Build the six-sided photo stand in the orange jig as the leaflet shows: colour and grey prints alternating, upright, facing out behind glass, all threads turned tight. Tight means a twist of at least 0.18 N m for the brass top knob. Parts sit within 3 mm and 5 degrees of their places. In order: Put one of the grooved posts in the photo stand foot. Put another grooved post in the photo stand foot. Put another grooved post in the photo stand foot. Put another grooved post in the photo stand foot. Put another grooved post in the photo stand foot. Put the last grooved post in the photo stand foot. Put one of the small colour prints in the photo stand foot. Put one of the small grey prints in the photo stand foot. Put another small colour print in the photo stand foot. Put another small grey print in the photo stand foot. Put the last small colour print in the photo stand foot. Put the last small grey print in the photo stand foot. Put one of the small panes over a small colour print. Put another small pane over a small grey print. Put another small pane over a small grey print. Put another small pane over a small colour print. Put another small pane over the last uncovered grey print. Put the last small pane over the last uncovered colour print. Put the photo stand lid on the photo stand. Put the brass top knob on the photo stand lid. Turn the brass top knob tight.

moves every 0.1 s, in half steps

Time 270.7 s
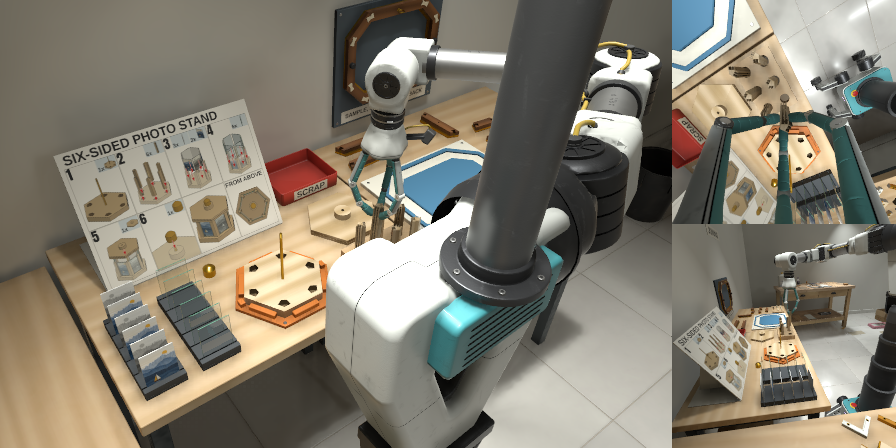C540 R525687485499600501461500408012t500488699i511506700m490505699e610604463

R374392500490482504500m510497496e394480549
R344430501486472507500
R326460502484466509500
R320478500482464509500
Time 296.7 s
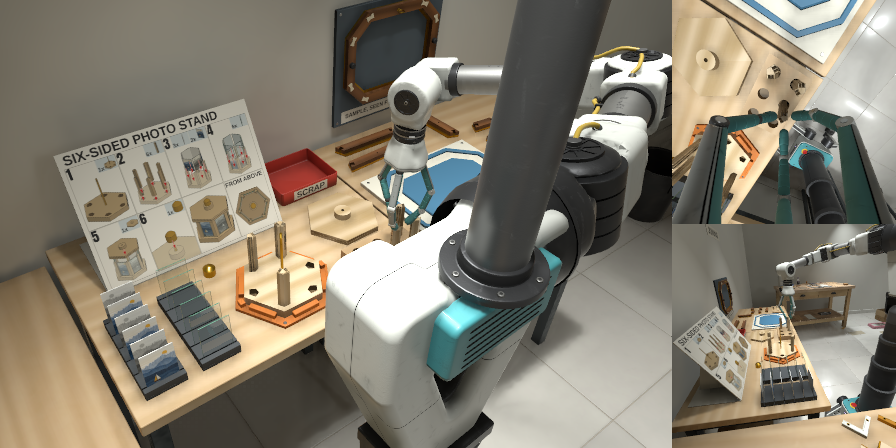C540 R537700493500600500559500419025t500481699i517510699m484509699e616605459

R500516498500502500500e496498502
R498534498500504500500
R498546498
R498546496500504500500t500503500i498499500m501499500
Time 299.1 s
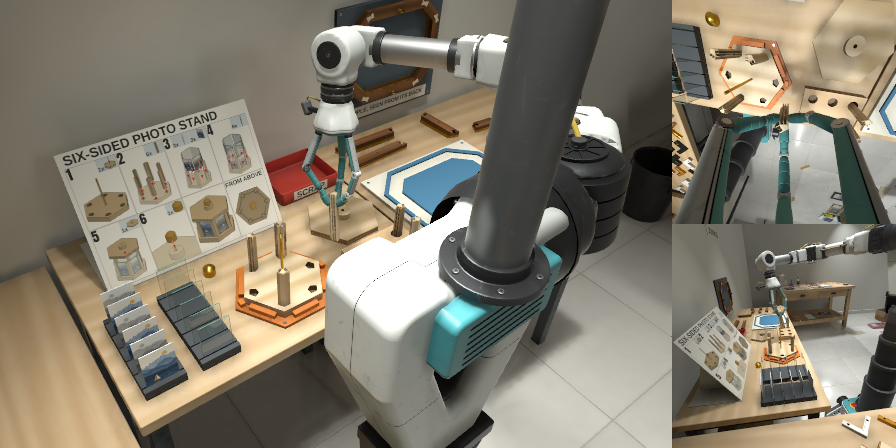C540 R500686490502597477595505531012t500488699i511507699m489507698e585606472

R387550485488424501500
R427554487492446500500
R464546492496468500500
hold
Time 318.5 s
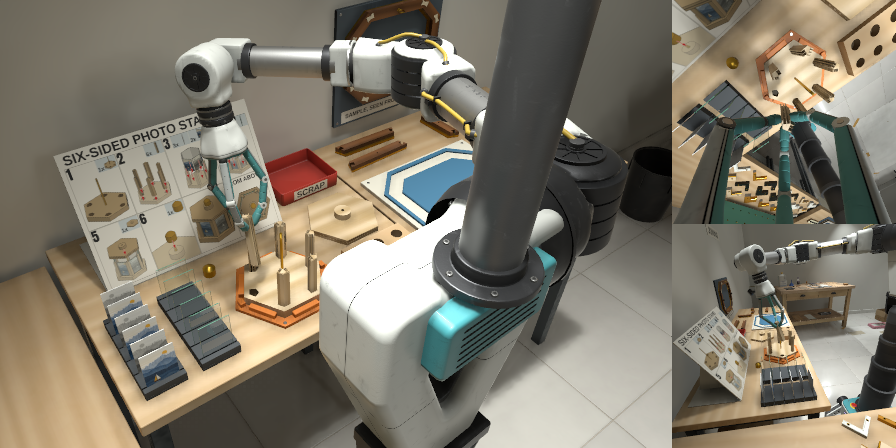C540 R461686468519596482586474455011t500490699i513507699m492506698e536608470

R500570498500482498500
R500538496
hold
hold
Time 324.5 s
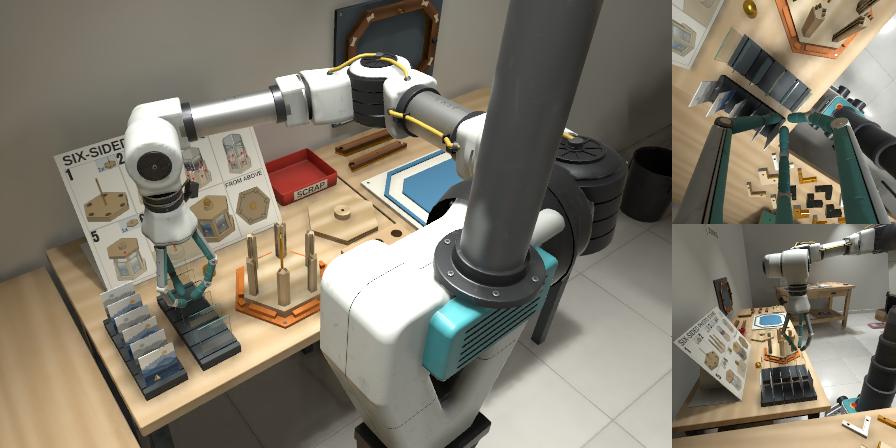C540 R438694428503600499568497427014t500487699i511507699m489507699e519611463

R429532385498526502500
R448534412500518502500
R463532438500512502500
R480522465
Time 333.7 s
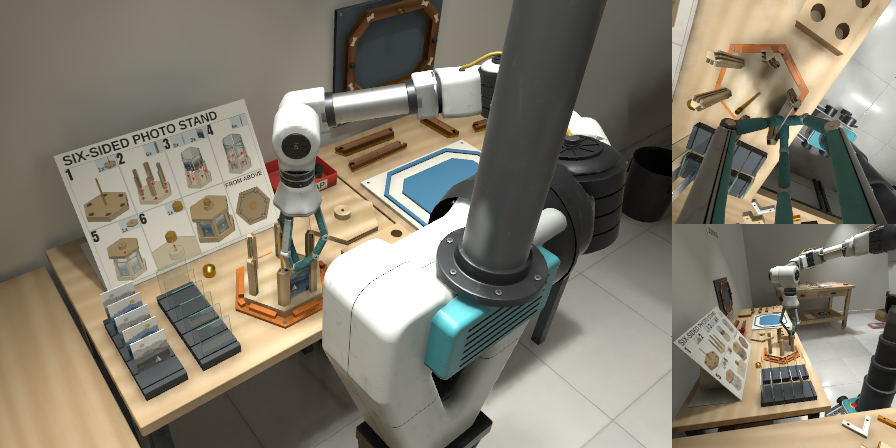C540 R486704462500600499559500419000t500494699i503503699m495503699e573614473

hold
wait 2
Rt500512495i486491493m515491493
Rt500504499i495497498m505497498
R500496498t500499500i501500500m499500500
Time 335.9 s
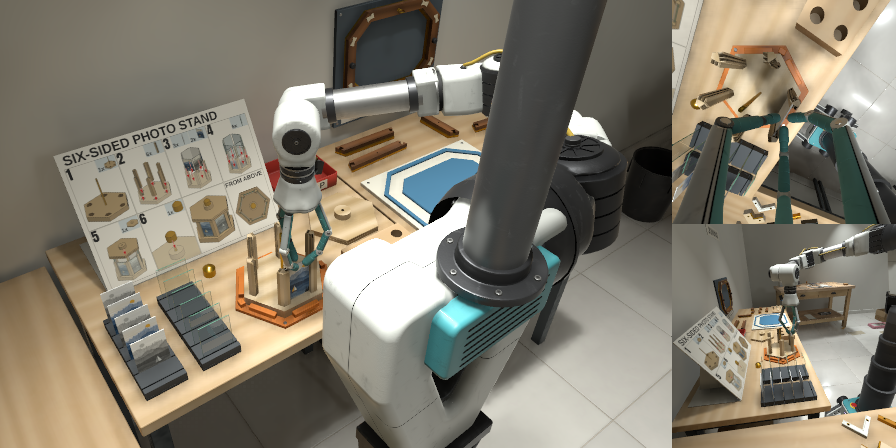C540 R486701463500600500559500419013t500487699i511506699m489507699e573612473

R440432455
R399454429
R366484406498500498500e354504495
R349504395
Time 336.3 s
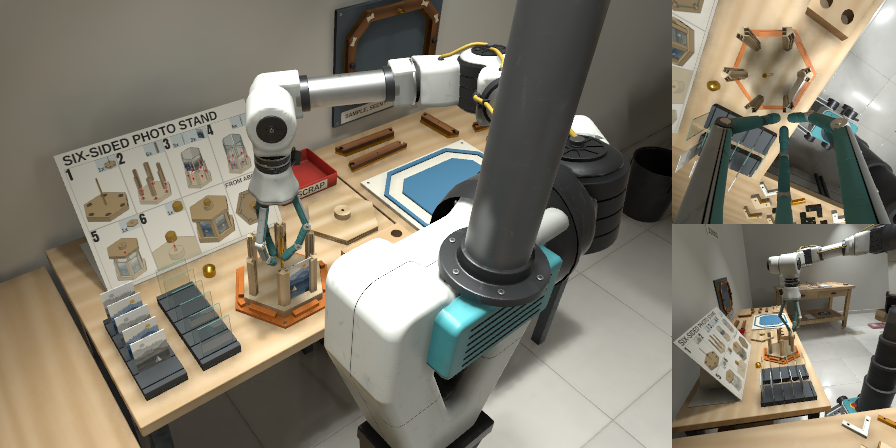C540 R474692454500600499559500419013t500487699i511506699m489506699e559611474

R345516391
R345520389
R345522391500500500500
R347522391
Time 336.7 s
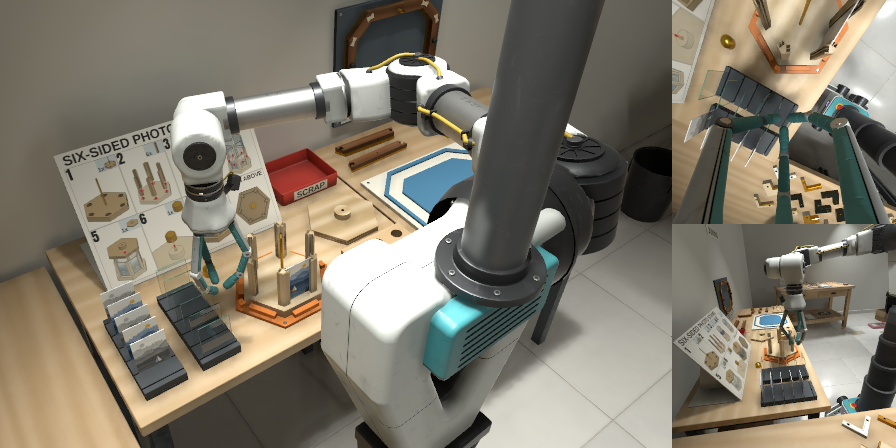C540 R449695438501600499559498419013t500487699i511506699m489506699e531614468

R357524398498500500500
R374524408
R403526430
R432528449
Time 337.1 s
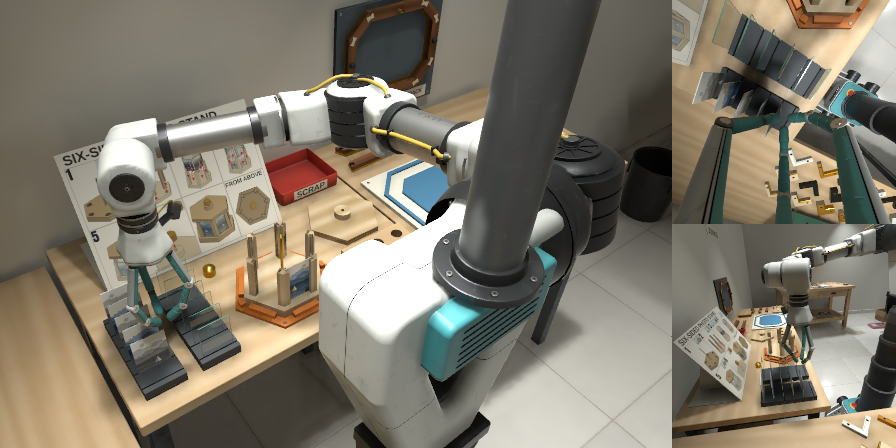C540 R428699423502600497559497419013t500487699i511506699m489506699e509617456

R463522472
R483512485
hold
hold
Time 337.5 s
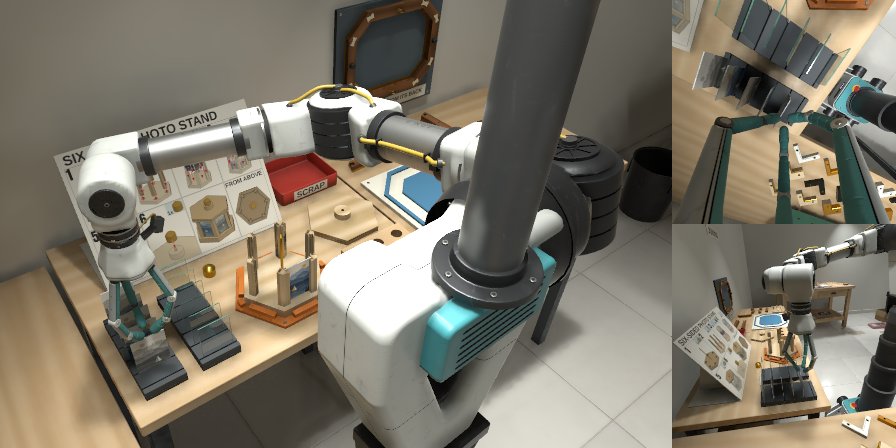C540 R423702420501600498559497419013t500487699i511506699m489506699e505619452

hold
hold
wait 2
R500514496
R500530496
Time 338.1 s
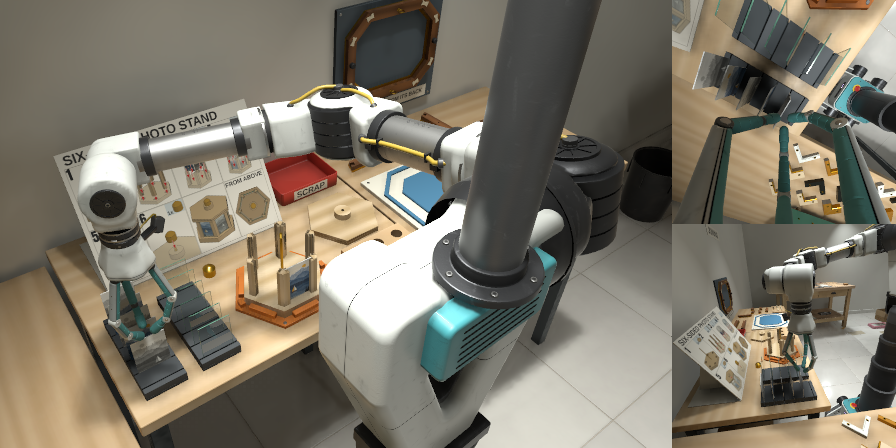C540 R423702420501600498559497419013t500487699i511506699m489506699e505619452

R500542496
R500540498t500502500i498499500m502499500
R500528498t500504500i496498500m504498500
R500516498t500504500i496498500
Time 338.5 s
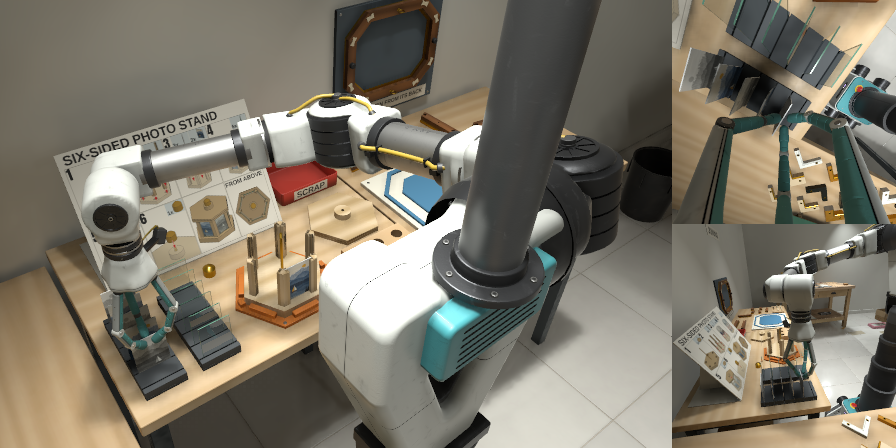C540 R423709420501600497559497420009t500489699i509506699m490506699e505622451

R500506496502500500500t500504500i496498500m504498500
Rt500504500i496498500m504498500
Rt500500501i496497500m504498500
Rt500501500i499499500m500499500
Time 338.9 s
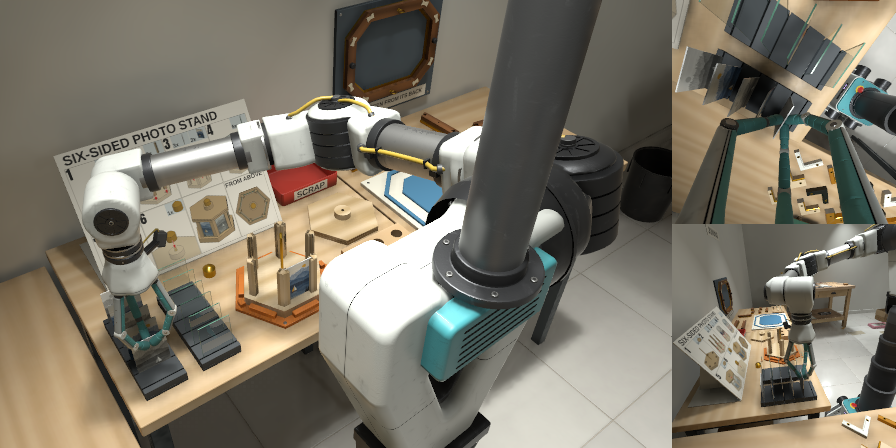C540 R423710420501600498559498419002t500492700i506504700m494504700e505623450

Rt500507497i493495496m507495496
Rt500514494i485491493m515491493
R500482498500496500500t500517493i480488490m520488490
R500452498500490500500
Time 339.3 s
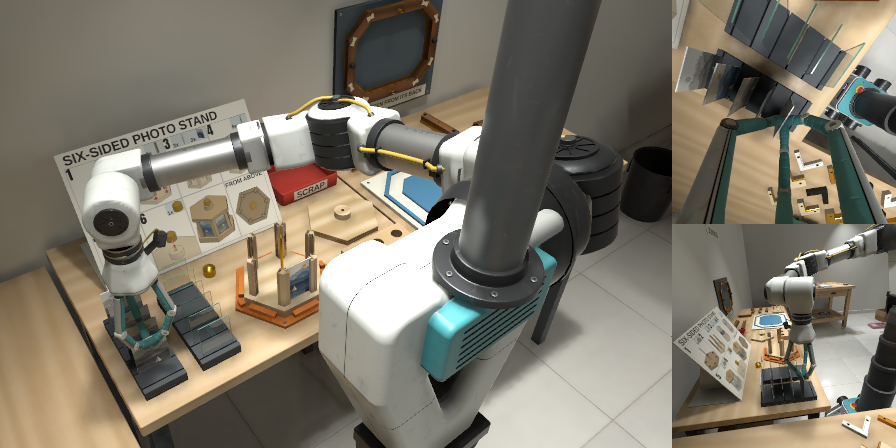C540 R423710420501600498560498420000t500494699i504503699m496503699e505622450

R498412500500472500500i481488490
R498374500498444502500
R498348502498414502500
R502332506496394502500
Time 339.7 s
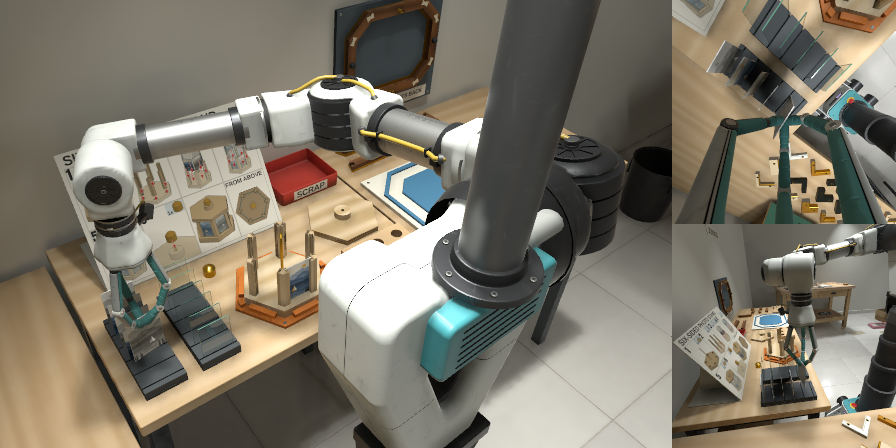C540 R423693420501600498577498436000t500494699i504503699m496503699e505614453

R513334521496380502500
R528344545496372500500
R550372576496366500500
R569408603496364500500
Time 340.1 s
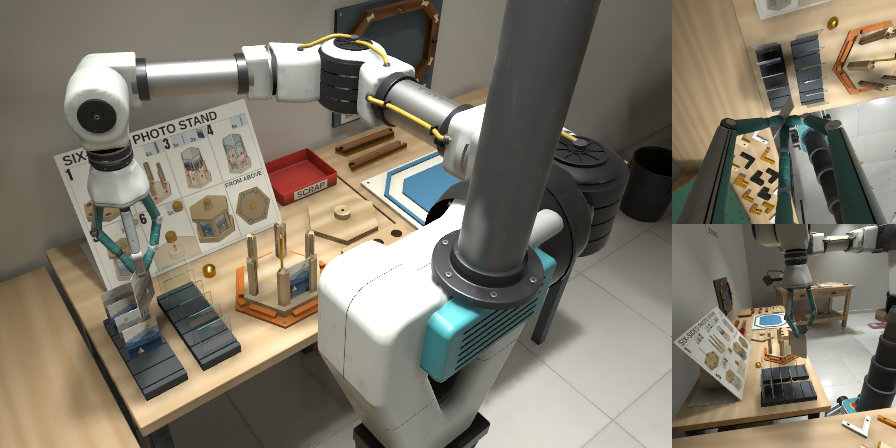C540 R426669426502600497600498498000t500494699i504503699m496503699e509600458

R582446622494362498500
R588472632494362498500
R592486636496360496500
R592492638496360496500
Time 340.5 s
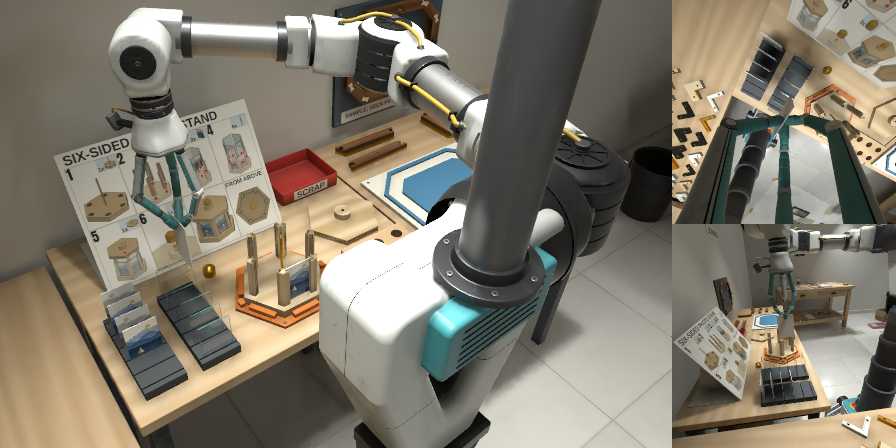C540 R440662446505600496574499567000t500494699i504503699m496503699e523597466

R594494638498362496500
R594496638498364494500
R594506638500366494500
R592520634500370494500
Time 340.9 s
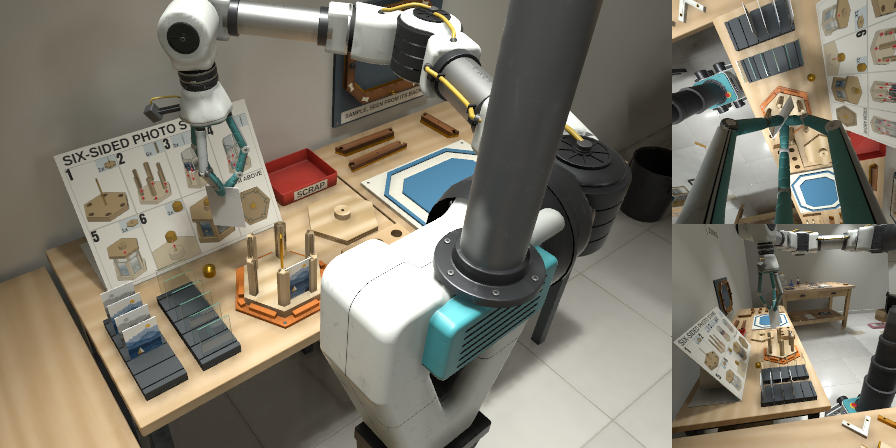C540 R455662469508600500509499600000t500494699i504503699m496503699e538595472

R579544615500382494500
R560570581500400496500
R536584546502422496500
R517580519502446498500
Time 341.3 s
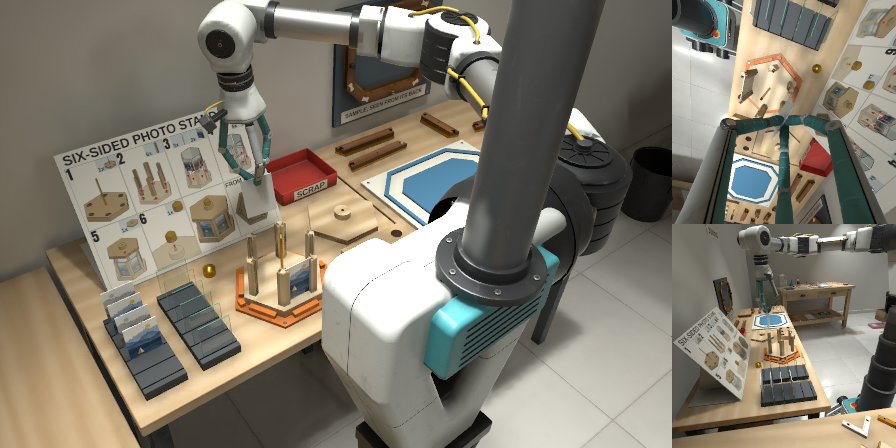C540 R466671485509599505453500588000t500494699i504503699m496503699e548598474

R504560506502466498500
hold
hold
hold
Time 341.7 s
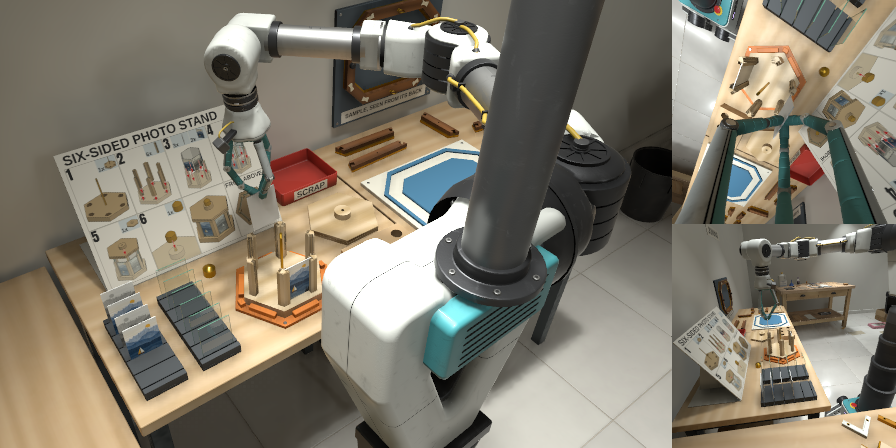C540 R467679486510599507441500581000t500494699i504503699m496503699e548601474

hold
R500498496
hold
R500498496
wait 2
R500500496
R500504496
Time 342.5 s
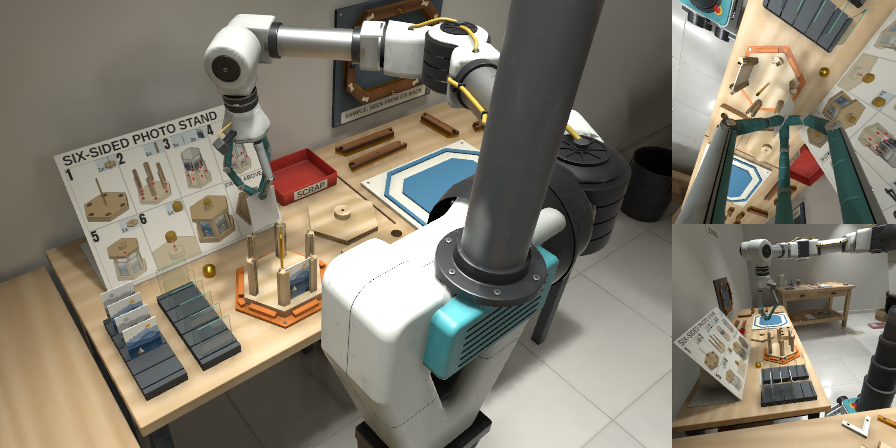C540 R467679486509599507441500580000t500494699i504503699m496503699e548602474

R500508494
R500510496
R498510494
R494508492
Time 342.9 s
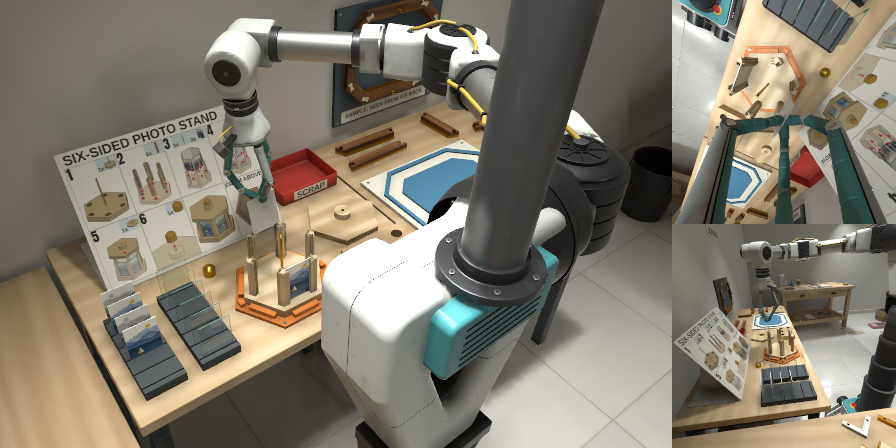C540 R467681486510599507441500580000t500494699i504503699m496503699e548602474

R494506492
R494506492
R498508496
R500510496
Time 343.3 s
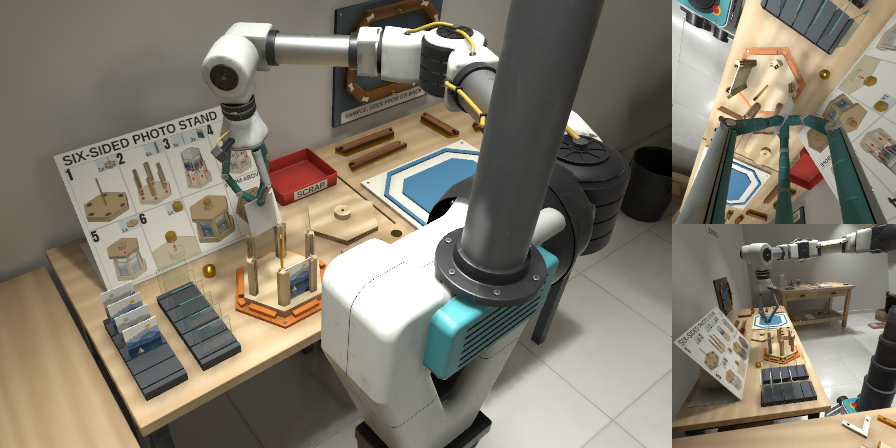C540 R466683485509599507441500580000t500494699i504503699m496503699e547603474

R502508498
hold
hold
hold
R506508502496500506500
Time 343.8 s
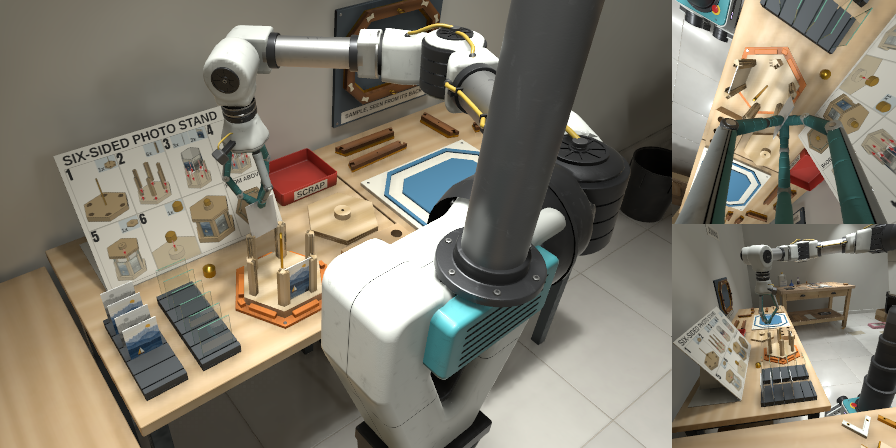C540 R466684485509599507441500580000t500494699i504503699m496503699e548604474

R510522506492500510500
R516542509491500514500
R514558507491500514500
R510574506492500510500
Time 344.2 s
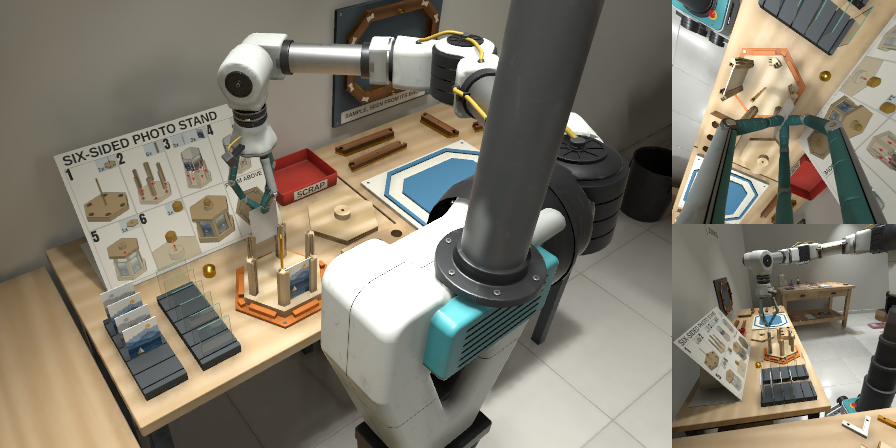C540 R468689487503600503441500580000t500494699i504503699m496503699e553608474

R504584500
R502578498
R500564496
R500540498
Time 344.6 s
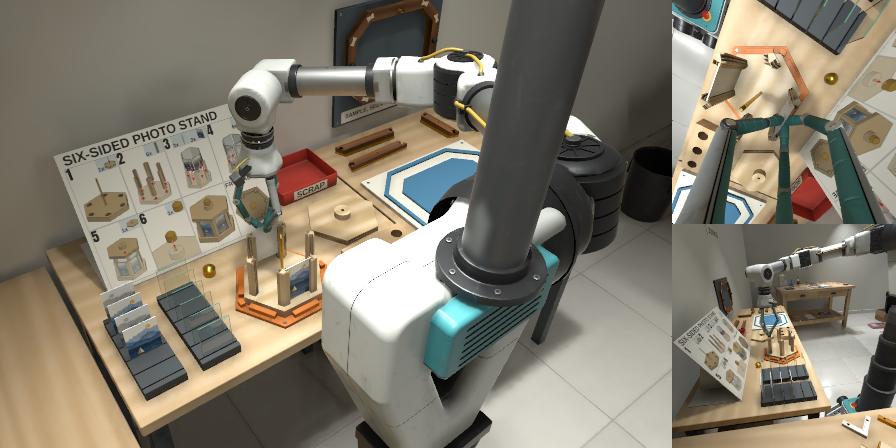C540 R468701487501600500441501580000t500494699i504503699m496503699e554614473

R500520498
hold
hold
hold
Rt500512495i486491493m514491493
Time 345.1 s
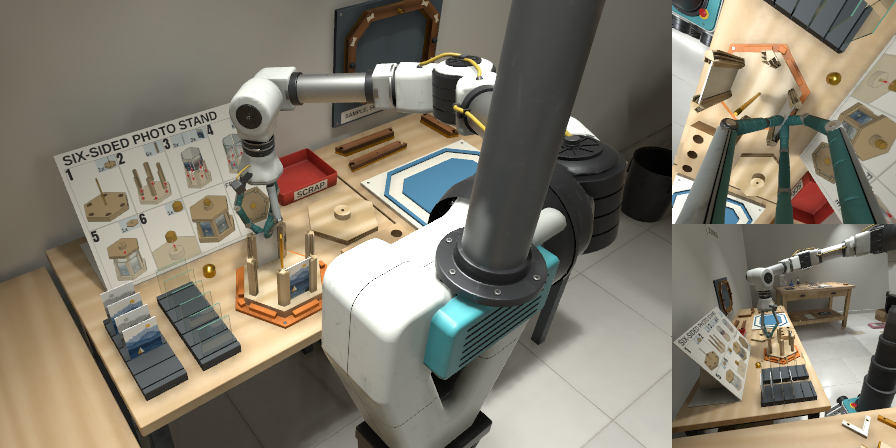C540 R468705487501600500441500580000t500493699i504503699m495503699e554615473

Rt500504499i495497498m505497498
R500496496t500499500i501500500m499500500
Rt500499500i501500500m499501500
Rt500498500i501501500m499501500
R500496498t500498500i502501500m498501500
Rt500496500i504502500m497501500
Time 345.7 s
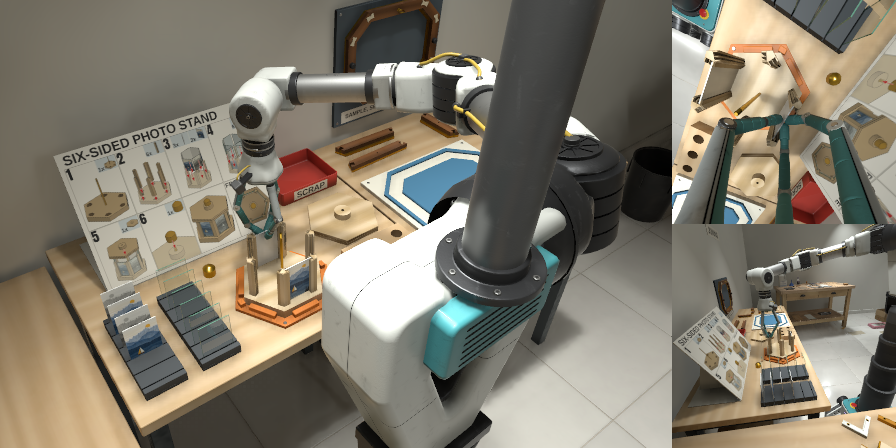C540 R468705487501600500441500580004t500491699i506505699m494505699e554615473

Ri504502500m497501500
Ri504501500m497501500
hold
Rm498501500
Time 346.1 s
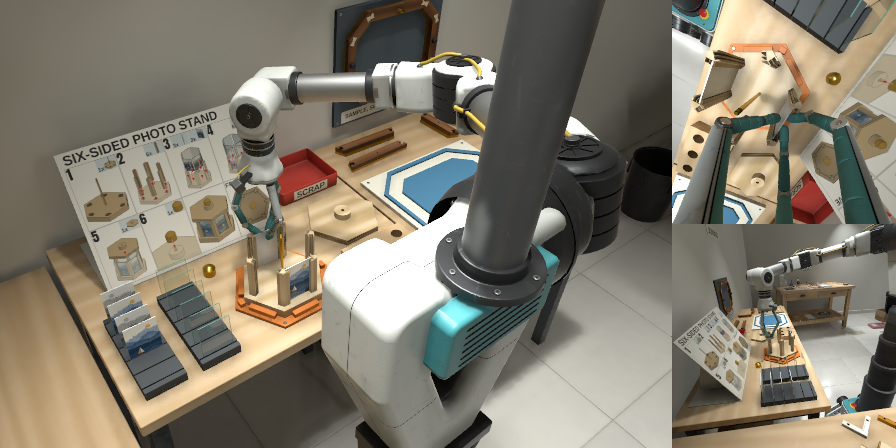C540 R468704487501600500441500580013t500487699i511506699m489506699e554615473

hold
R500496496t500499500
hold
R500492496
R500482498
R500468496
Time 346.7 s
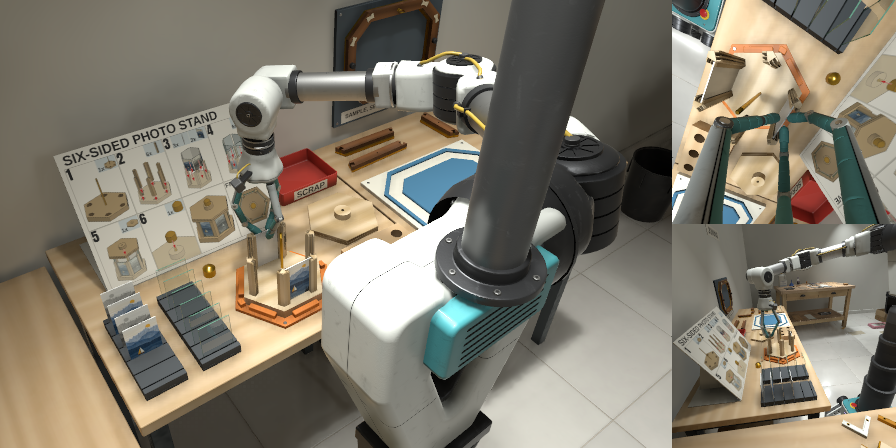C540 R468703487501600500441500580014t500486699i511506699m489507699e554615473

R496446494500504500500
R489432484500508500500
R462434454500522500500
R434450419500536498500
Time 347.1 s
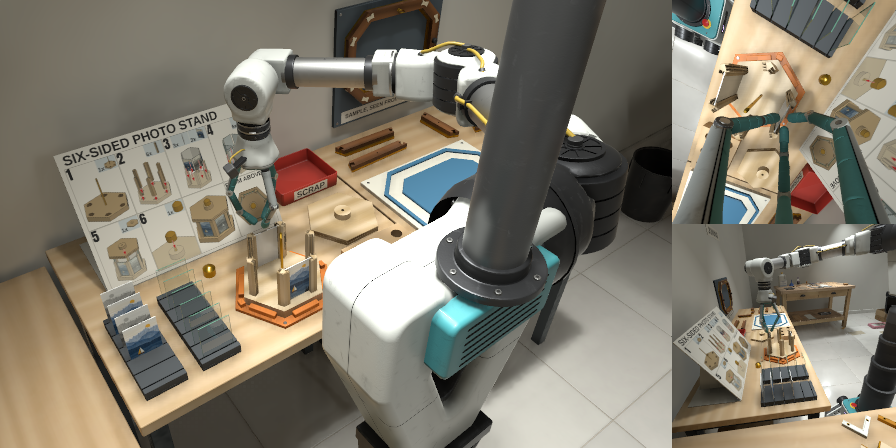C540 R465694484501600500446500584014t500486699i511506699m489507699e553611474

R411476390500550498500
R396494377500560498500
R394510371500566498500
R394516369500568500500
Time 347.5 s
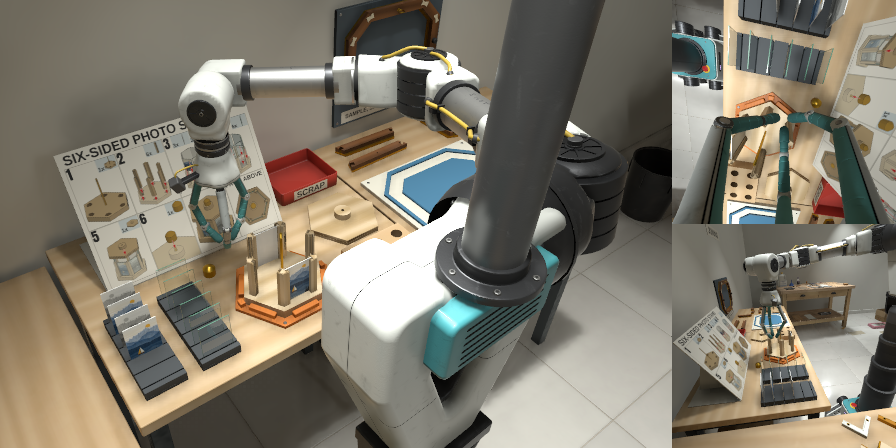C540 R449693465502600500475501597014t500486699i511506699m489507699e538612471

R394518369500570500500
R394518369500570500500
R394520369500568500500
R396520371500566500500
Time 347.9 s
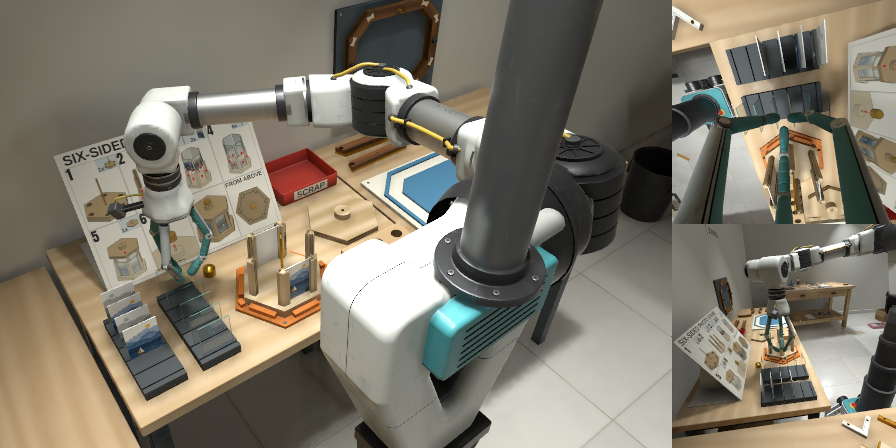C540 R432697445502600499513501599014t500486699i511506699m489507699e520615463

R405520382500556500500
R419520398500546502500
R438524423500534502500
R459526446500522502500
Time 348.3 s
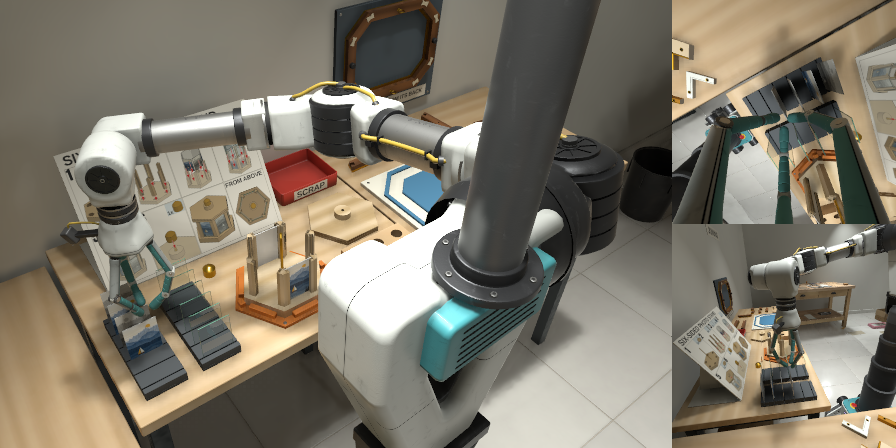C540 R420700430502600498537501593014t500486699i511506699m489507699e505618452

R477520469
hold
hold
hold
hold
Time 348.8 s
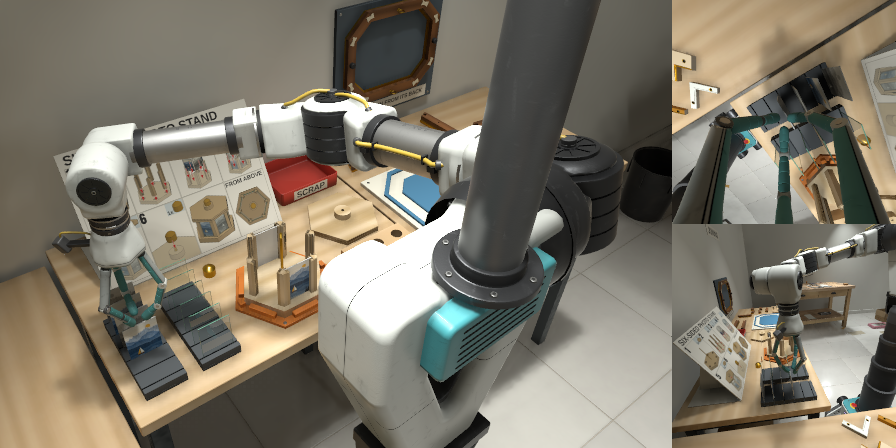C540 R417703427501600498540501592014t500486699i511506699m489507699e503620450

hold
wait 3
R500514496
R502530496
R502540496
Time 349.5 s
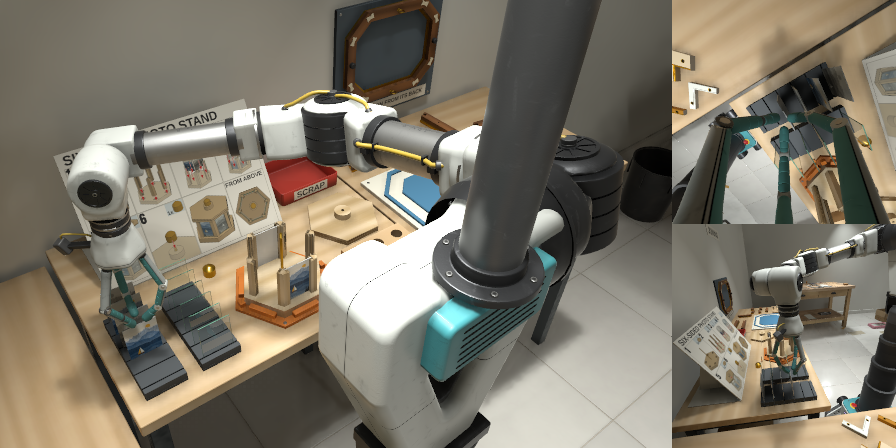C540 R417704427501600498540501592014t500486699i511506699m489507699e503621449

R502538496t500502500i498499500m501499500
R500528496t500504500i496498500m503498500
R500516496t500504500
Rt500504500i496498500m503498500
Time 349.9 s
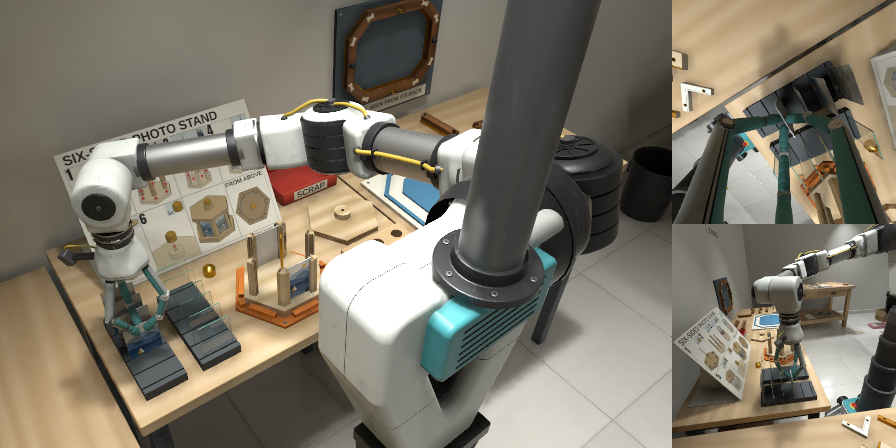C540 R418709427502600498540501592008t500489699i509505699m490506699e502623448

Rt500504500i496498500m503498500
Rt500504500i500500501m504498500
Rt500499500i501500500m504498500
Rm504498500
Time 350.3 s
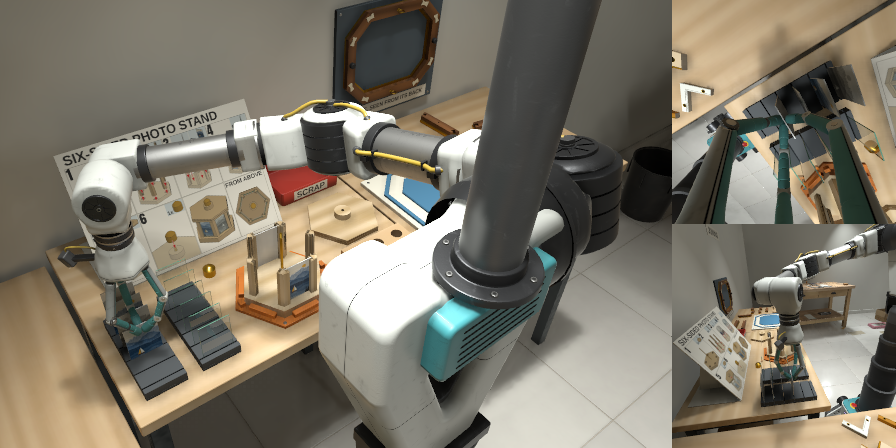C540 R418710427501600498540501592003t500492699i508505700m494503700e503623448

Rt500503499i495497498m503499499
Rt500511497i487493495m510495496
Rt500516494i480489491m517491491
Rt500516493i478487489m520489489
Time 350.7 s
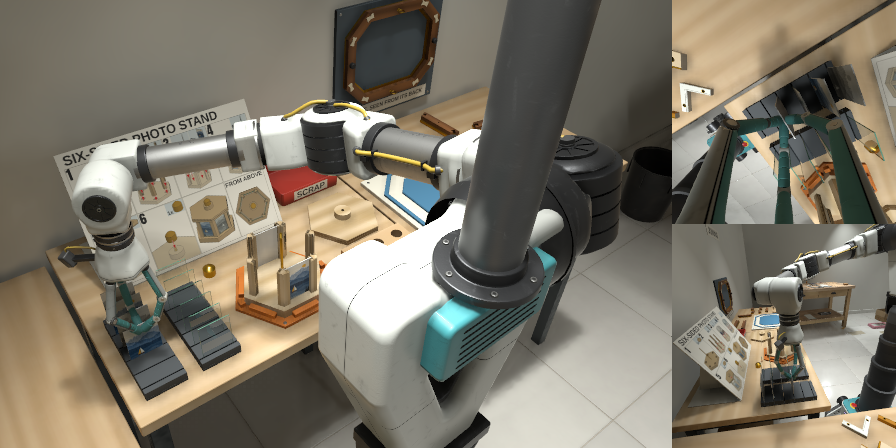C540 R418710427501600498540501592000t500495698i506504699m496502699e503624448

Rm519489490
Rt500515494i479487490
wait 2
R500468498500508500500
R500434498500518500500
R500388502502546498500
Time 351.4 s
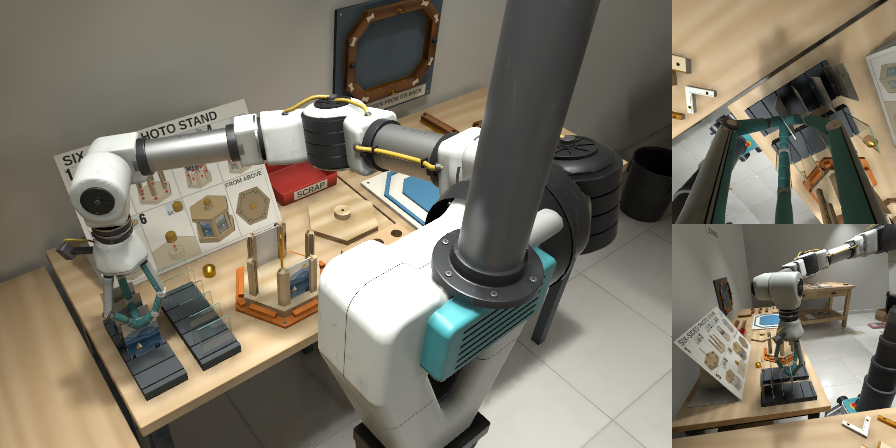C540 R418705427501600498545501590000t500496698i506504699m496502699e503622449

R508360510504574496500
R528354533504602494500
R551364558502618494500
R578398587502630492500
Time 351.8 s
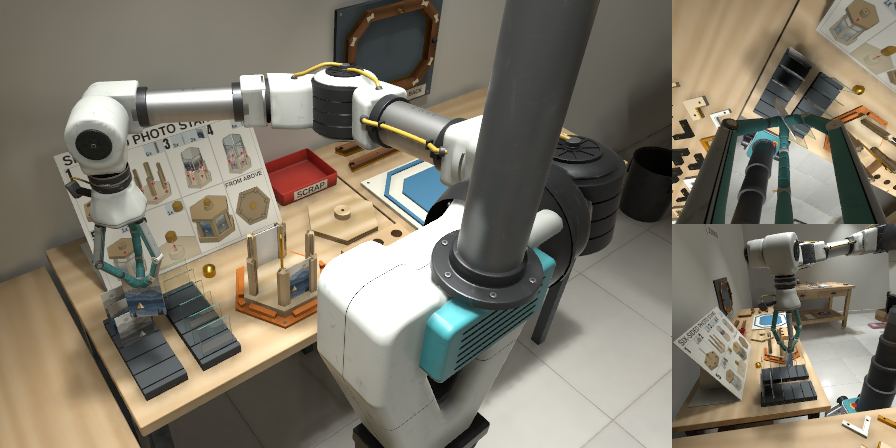C540 R422683433503600498584499554000t500496698i506504699m496502699e506612454

R597432608500634492500
R612464619500638490500
R616482625498638492500
R620490625496636492500
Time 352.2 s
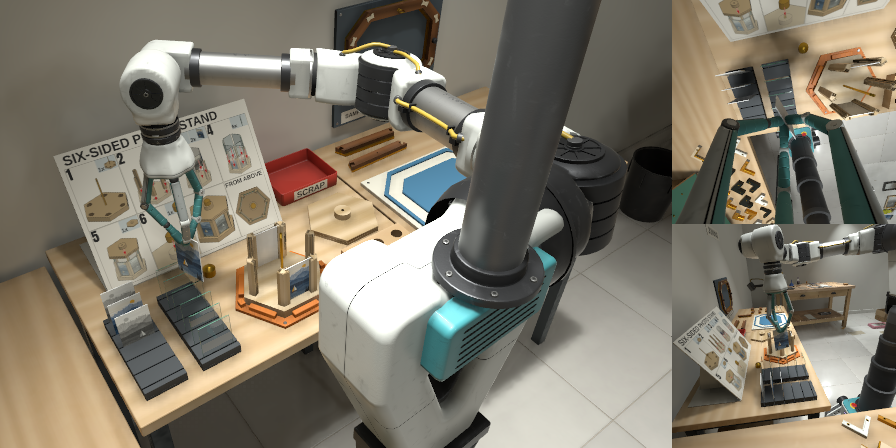C540 R440677452504600495598495483000t500496698i506504699m496502699e522609465

R618494623496630492500
R609498613496614494500
R595502600496594494500
R573510575498568496500
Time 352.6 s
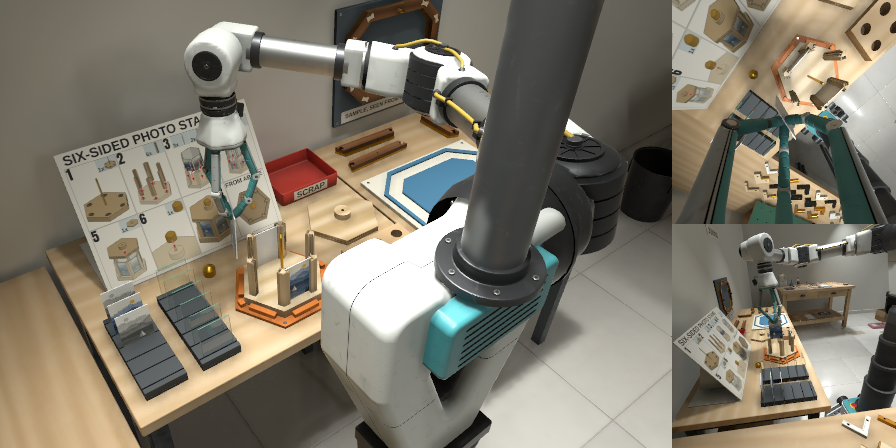C540 R457677470502599489570491430000t500496698i506504699m496502699e542610472

R550514552498544498500
R529514527500524498500
R513508511
hold
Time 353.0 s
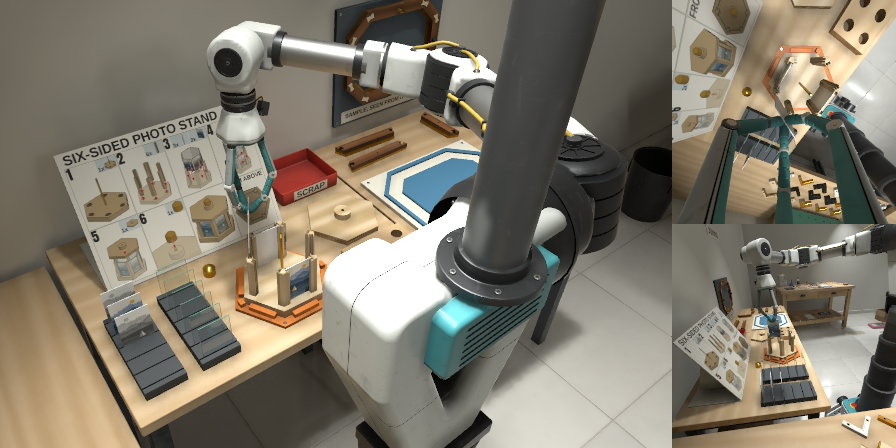C540 R462679475501599489559490420000t500496698i506504699m496502699e549612473

hold
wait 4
R502498498
R504500500498498500500
R506504500496498500500
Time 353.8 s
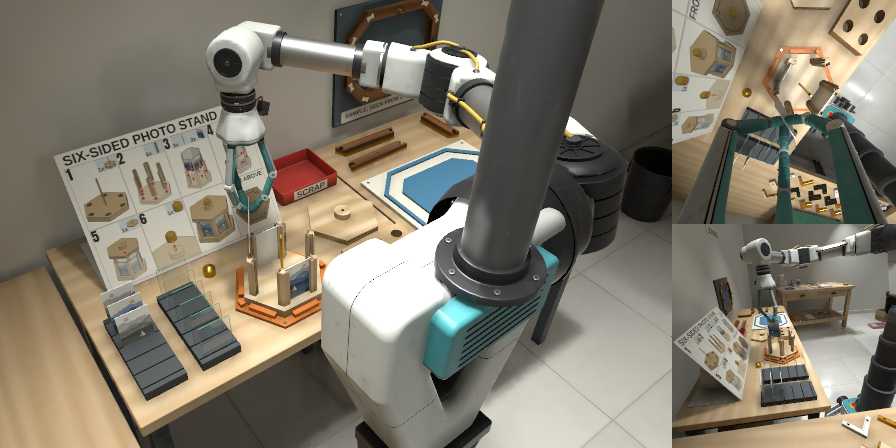C540 R462679475501599489559490420000t500496698i506504699m496502699e549612473

hold
R502506498
R500506496
R500508498
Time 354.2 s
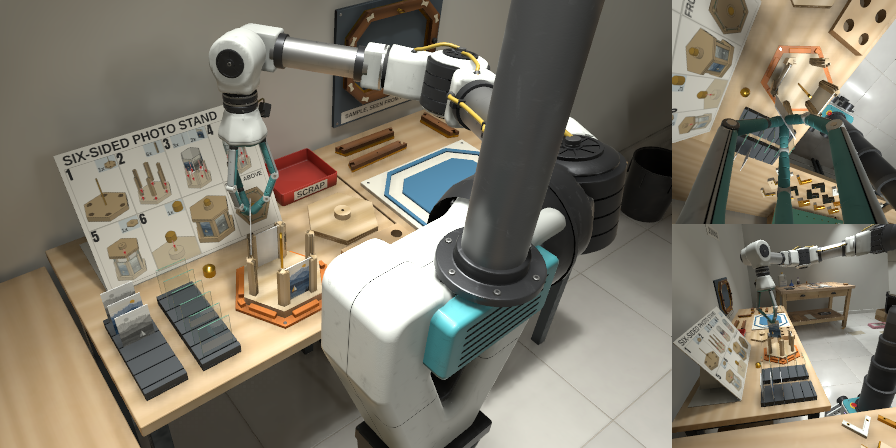C540 R462680475501599487560489421000t500496698i506504699m496502699e550612473

R498508504
R498508506
R498508504
R500508500
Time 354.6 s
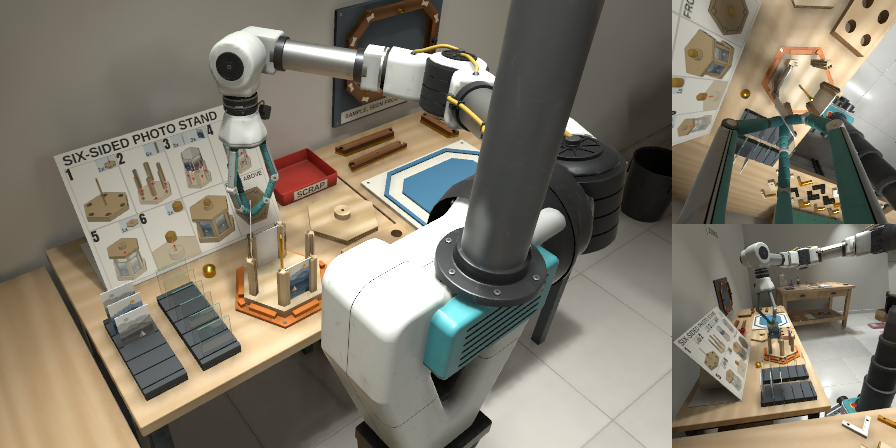C540 R462682476502599487560489421000t500496698i506504699m496502699e549613473

R500510496
R500508496
hold
hold
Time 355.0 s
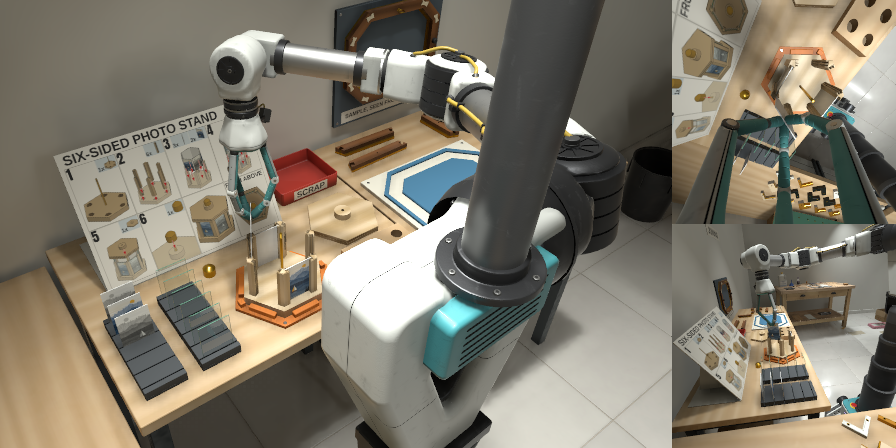C540 R462684476501599487560489421000t500496698i506504699m496502699e549614473

hold
hold
R497508488508500496500
R495520482516500493500
R495540476520500493500
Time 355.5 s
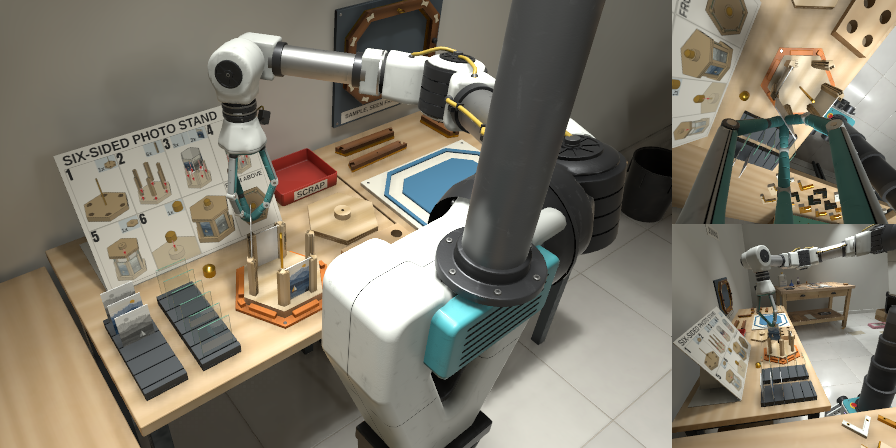C540 R462685476503599490560490420000t500496698i506504699m496502699e548614472

R495556476518500497500
R499576482512500499500
R502584490
R502578496
